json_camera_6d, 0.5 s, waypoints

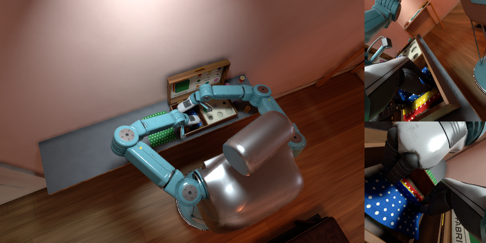R -3 -60 1219, -18 18 97, -91 35 -23, 0, tips 11 36 125, 19 47 124, 6 44 65. L 51 30 1184, -9 38 92, -87 41 -25, 0, tips 13 -36 125, 17 -50 125, 7 -44 66. Base. Camera 1136, 9 -38 -92
{"right": {"position": [-0.003, -0.060, 1.219], "rotation": [0.385, 0.918, -0.100, -0.905, 0.354, -0.234], "gripper": 0.000, "thumb": [0.011, 0.036, 0.125], "index": [0.019, 0.047, 0.124], "middle": [0.006, 0.044, 0.065]}, "left": {"position": [0.051, 0.030, 1.184], "rotation": [0.477, 0.829, -0.293, -0.874, 0.413, -0.254], "gripper": 0.000, "thumb": [0.013, -0.036, 0.125], "index": [0.017, -0.050, 0.125], "middle": [0.007, -0.044, 0.066]}, "base": [0.000, 0.000, 0.000]}

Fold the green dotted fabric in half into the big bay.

{"right": {"position": [-0.004, -0.060, 1.219], "rotation": [0.385, 0.918, -0.100, -0.905, 0.354, -0.234], "gripper": 0.012, "thumb": [0.015, 0.027, 0.124], "index": [0.015, 0.066, 0.125], "middle": [0.006, 0.043, 0.074]}, "left": {"position": [0.052, 0.030, 1.184], "rotation": [0.477, 0.829, -0.293, -0.874, 0.413, -0.254], "gripper": 0.013, "thumb": [0.015, -0.027, 0.124], "index": [0.015, -0.067, 0.125], "middle": [0.007, -0.044, 0.074]}, "base": [0.000, 0.000, 0.000]}
